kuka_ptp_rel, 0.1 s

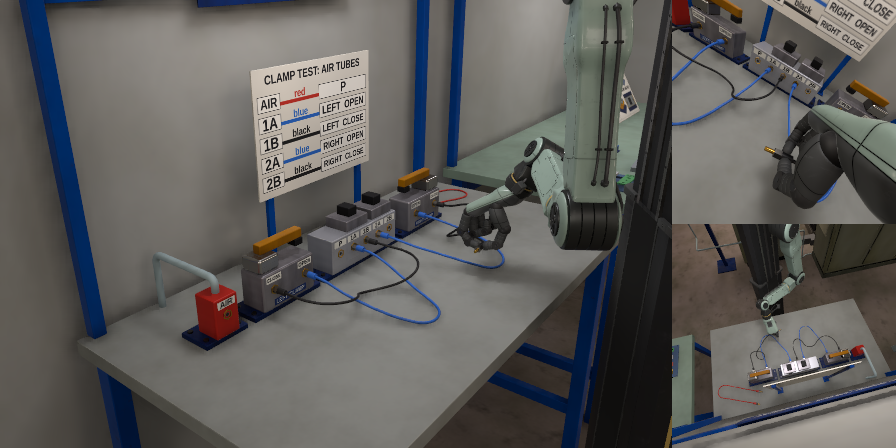R joints 91 -21 119 31 -86 -53, 192 -245 68, 2 16 -99, 82 -57 -8, 0, tips 22 43 127, 24 69 129, 8 54 76, -14 52 67. Torso joints 829. Base. Camera 407 1104 689, 9 -92 -38, -100 -8 -2

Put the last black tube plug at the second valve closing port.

PTP_REL {A1 -2.24, A2 -0.23, A3 0.54, A4 -2.15, A5 2.44, A6 5.74}
